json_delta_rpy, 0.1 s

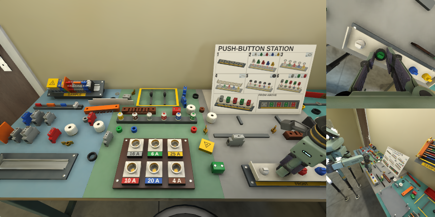R 548 -239 58, -1 0 -100, 77 -64 -1, 30. Base. Camera 232 31 485, 67 27 -69, 38 -93 0

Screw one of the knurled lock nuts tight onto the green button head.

{"arm": {"rotation": {"roll": 0.0, "pitch": 0.1, "yaw": -12.6}, "grip": 0.17}}
